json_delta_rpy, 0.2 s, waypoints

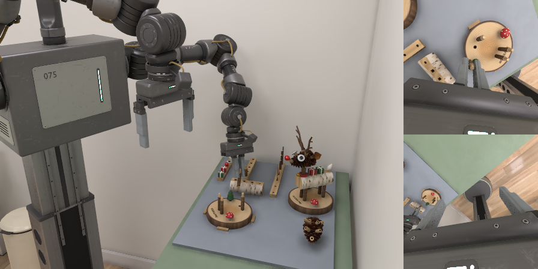R 527 4 1352, 0 0 -100, 0 -100 0, 110. L 335 480 997, 27 -13 -95, -32 -95 4, 11. Base. Camera 1122 -469 1662, -66 64 -38, 70 71 -2

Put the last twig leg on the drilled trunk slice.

{"right": {"position": {"x": 0.0, "y": 0.1, "z": 0.0}}, "left": {"position": {"x": 13.6, "y": -25.0, "z": -23.2}, "rotation": {"roll": 1.0, "pitch": -2.8, "yaw": -8.0}, "grip": 0.08}, "base": {"forward": 0.1, "left": 0.0, "turn_left": 0.0}}
